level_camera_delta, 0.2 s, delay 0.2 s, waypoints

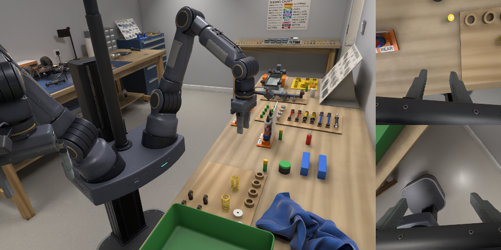R -345 335 426, 1 100 0, -92 1 -40, 110. L 176 444 822, 0 100 0, -62 0 -78, 39. Base. Camera 589, -3 45 89, 100 7 0

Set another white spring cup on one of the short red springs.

R500500501500500500500 L488500448499498500500 B500500500
